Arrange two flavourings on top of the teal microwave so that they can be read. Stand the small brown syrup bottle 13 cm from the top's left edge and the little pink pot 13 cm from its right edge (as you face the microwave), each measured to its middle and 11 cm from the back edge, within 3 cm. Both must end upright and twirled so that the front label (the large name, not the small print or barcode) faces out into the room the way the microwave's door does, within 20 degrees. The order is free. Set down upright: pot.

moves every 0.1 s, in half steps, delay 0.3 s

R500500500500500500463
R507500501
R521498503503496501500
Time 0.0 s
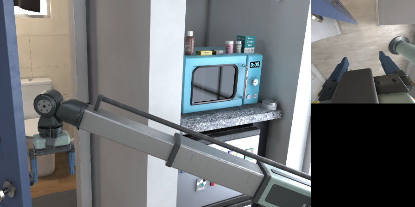C516 R427627467500600500589500546094e450577466

R537496506504494503500
R549496509506492504500
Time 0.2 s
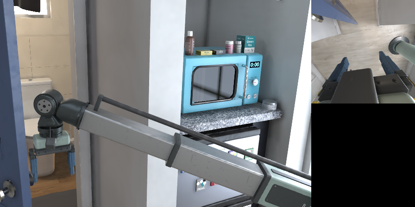C516 R427627467500600500589500546093e450577466

R564494513509490505500
R585490514510488506500
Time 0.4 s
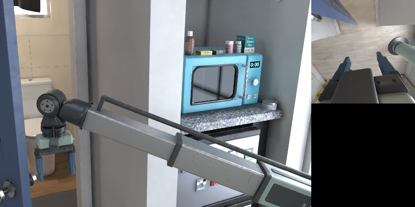C516 R430626467500600501588500548075e452577466

R600490517512486507500
R604492520512484507500
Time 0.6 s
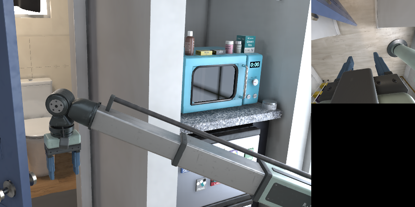C516 R436626469498600504586500550058e458577466

R604490520512484507500
R601488519511484508500
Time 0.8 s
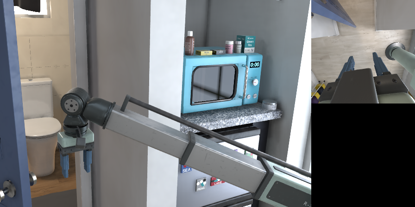C516 R446625471495600507584500555057e469577466

R603488518512482510500
R601488519513482509500
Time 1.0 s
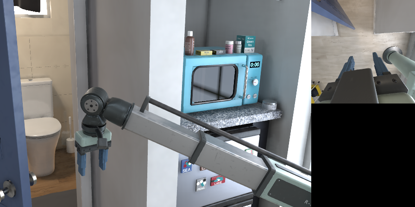C516 R460623474490599513579500561057e489577466

R602488521512484510500
R600488522512484510500
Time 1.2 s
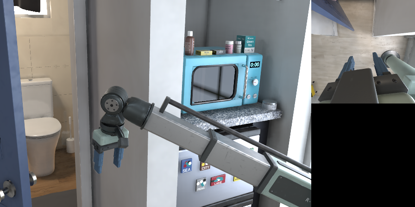C516 R468622475487598515576501565057e495577466

R598488523512482510500
R601486524512480512500
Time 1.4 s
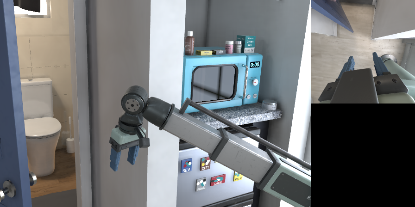C516 R480621478482597518571500570057e509577466

R599484525512480514500
R598484527512480514500
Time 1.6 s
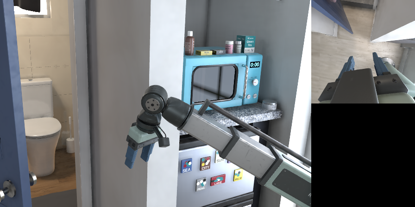C516 R491620480476595521567500574057e522577467

R596482531512478514500
R593478534511476517500
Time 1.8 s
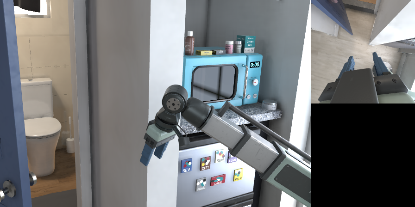C516 R501618483470593523561500579057e536578468

R588474539512476519500
R583470546512474521500
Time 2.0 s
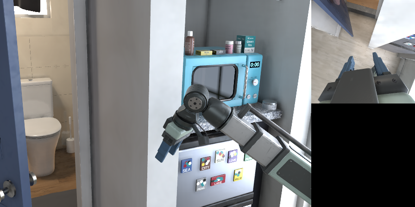C516 R512616487463590524554500584057e551578470

R570468548511474522500
R562462552509474522500
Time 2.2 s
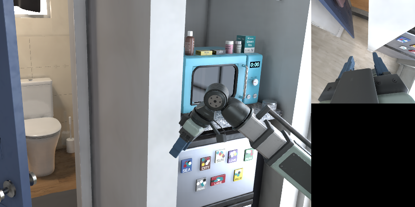C516 R523613491454586523546500589057e565579473

R548458557507474523500
R537454557506476521500
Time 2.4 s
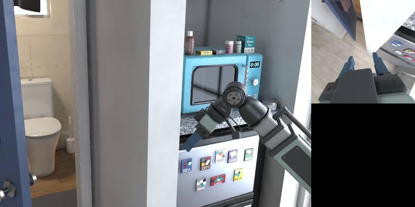C516 R533609498442579521534500594057e584580481

R528450557505476520500
R522444558503476521500
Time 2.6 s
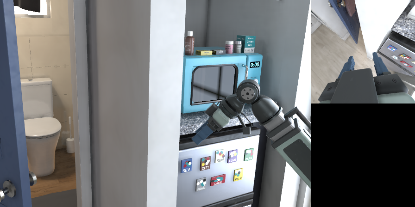C516 R537605502436575518527500596057e589580484

R517438561503478521500
R513432563502478521500
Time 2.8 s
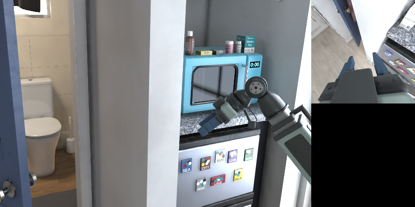C516 R541600509429569512517500598057e596579491

R512422565502478521500
R511416564501480520500
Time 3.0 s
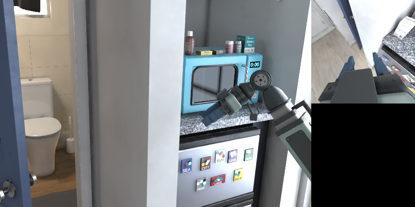C516 R544592517421561505506500600057e603575504

R510412564499482521500
R509414558497484517500
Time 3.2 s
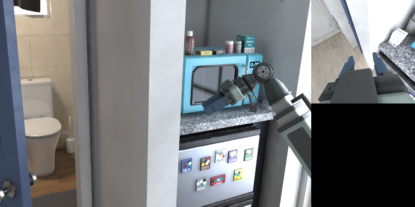C516 R545586522417556499499500600057e604573509

R509414558498486514500
R510412562500490513500
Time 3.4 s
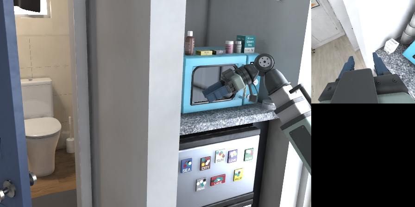C516 R546573531413548491490500599057e607564523

R510416564499492512500
R508418570497496508500
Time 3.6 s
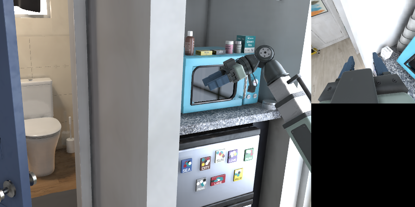C516 R547566536411544487485500599057e608561528

R507426572498498505500
R507430581499504503500
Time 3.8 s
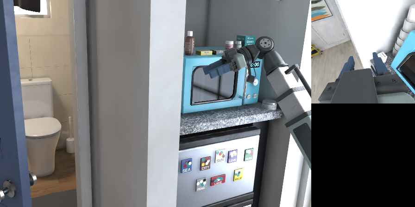C516 R548556543410540484482500598057e609554536

R507438590501508497500
R505450596501516493500
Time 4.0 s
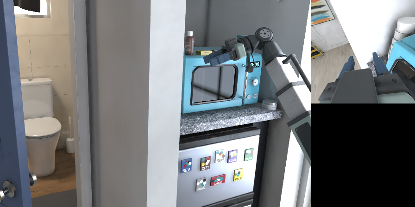C516 R549548551409537482481500598057e609546544

R504464598501522488500
R504476598501526484500
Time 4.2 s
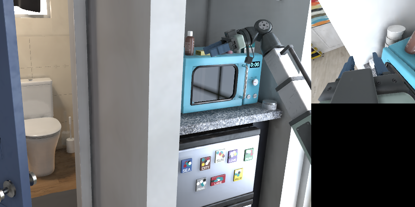C516 R549538563409538484483500599057e610535557

R504486589500530482500
R503494570500526482500
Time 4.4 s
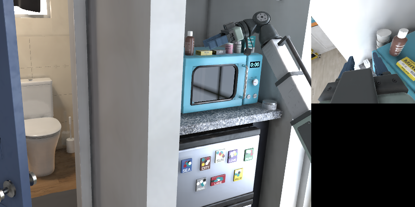C516 R550535571409540490489500599057e610532560

R503500552500520487500
R503502537499516489500
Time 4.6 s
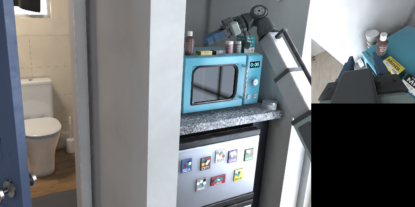C516 R550533582411546499499500600057e609526566

R501502524498512492500
R500500513500506496500
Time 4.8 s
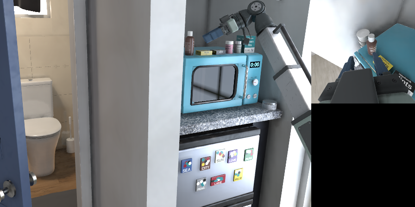C516 R550532589415552506508500600057e607522569

R501500506
R501500502500502500500
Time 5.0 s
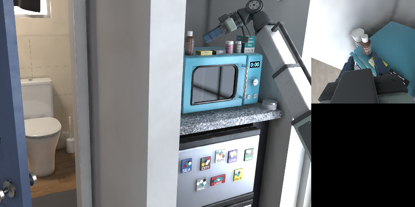C516 R550533592417555511513500599057e606520570

hold
hold
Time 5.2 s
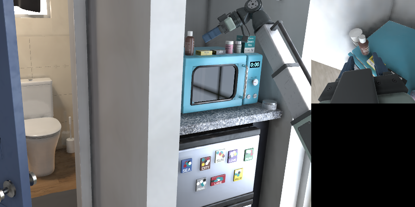C516 R550533593418556512515500599057e605519571

R493504504
R483510506
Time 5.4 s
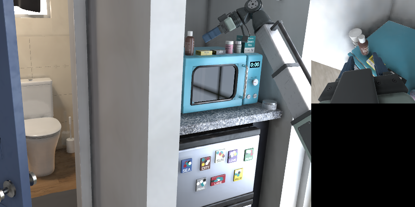C516 R550533594418556513515500599057e605519571

R468522512
R456530515
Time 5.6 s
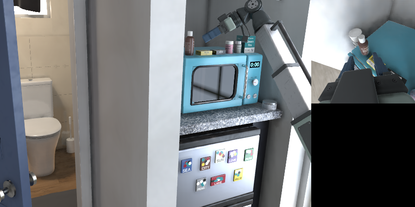C516 R550533594418556513515500599057e605519571

R445536516
R440538514
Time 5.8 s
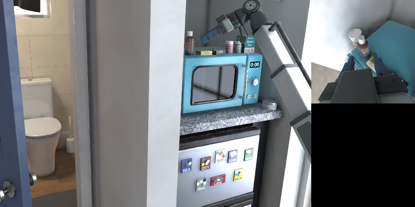C516 R548534594418556513515500599057e603520571

R448530512
R462518508
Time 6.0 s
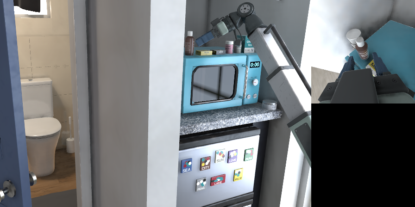C516 R542538596418556513515500599057e599523573

R479510503
R491504500
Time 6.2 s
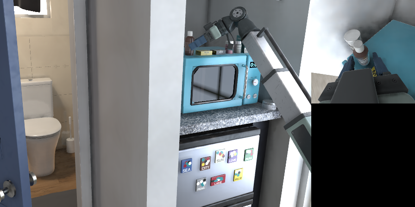C516 R536542597418556513515500599057e593526574

hold
hold
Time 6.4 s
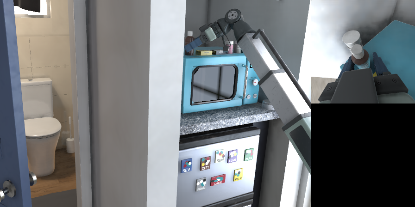C516 R532544598418556513515500599057e590528575

R500500500
hold
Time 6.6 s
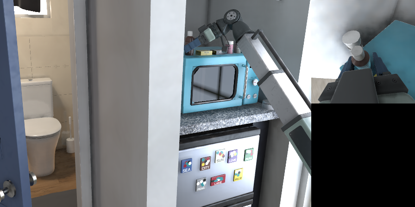C516 R531544598418556513515500599057e588529575

R500500500500500500460
R500500500500500500460
R500500500500500500460
hold
R500500500500500500460
R500500500500500500460
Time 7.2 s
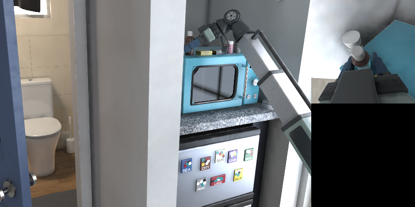C516 R531544598418556513515500599057e588529575

R500500500500500500490
R500500500500500500490
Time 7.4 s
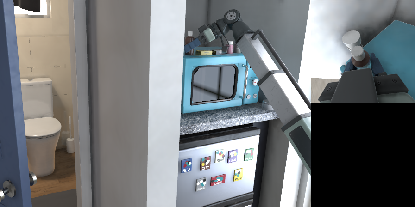C516 R531544598418556513515500599042e588529575

R500498500500500500490
R500490500
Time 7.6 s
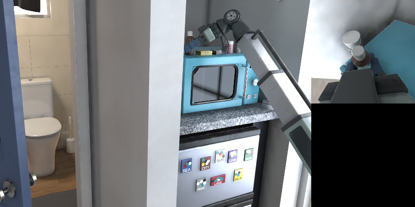C516 R531544598418556513515500599041e588529575

R500480500
R500476500
R500478500
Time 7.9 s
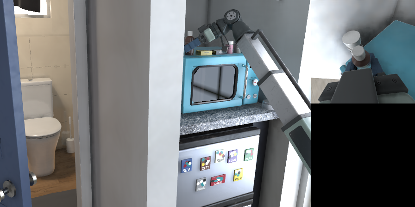C516 R531544598418556513515500599041e588529575

R500486500
hold
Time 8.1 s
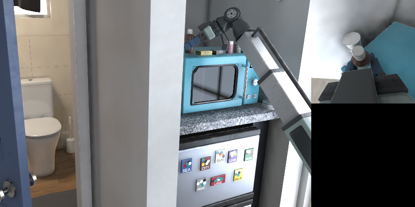C516 R531541598418556513515500599041e588527575

hold
hold
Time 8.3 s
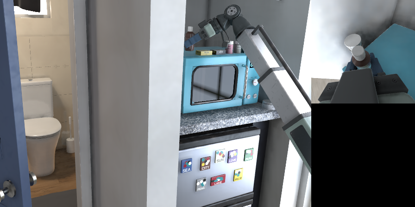C516 R531539598418556513515500599041e588525575

hold
R500500504500502500500
R501500511500506500500
R500500518500512500500
R497500526500520500500
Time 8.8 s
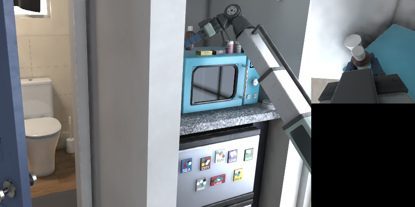C516 R531539598418556513515500599041e588524575

R497498535500526500500
R499498543500530500500
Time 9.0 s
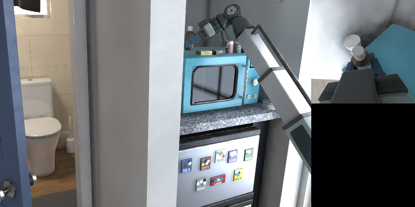C516 R531539599418556514517500598041e588524575

R499498547502532499500
R499498547503534501500
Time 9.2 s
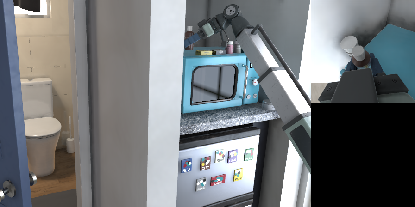C516 R531539602419556520524500597041e587524575

R500498549501536502500
R502498548500536500500
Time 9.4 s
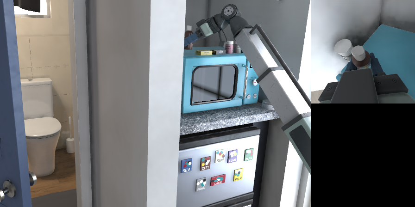C516 R531539607422556529535500594041e586524575

R500498549500536500500
R501500547500534500500
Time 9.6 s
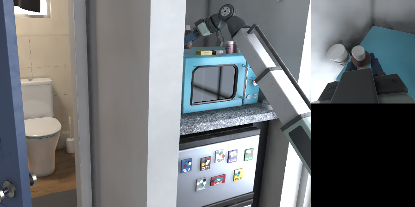C516 R531539613428555542550500587041e582524574

R501500547500534500500
R503498546500534500500
